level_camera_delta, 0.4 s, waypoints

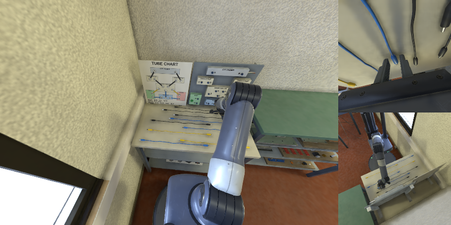R 450 708 522, 49 87 -6, 11 0 99, 26. Camera 1486, 0 75 66, 100 0 0

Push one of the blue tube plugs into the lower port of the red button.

R500504500500500500497
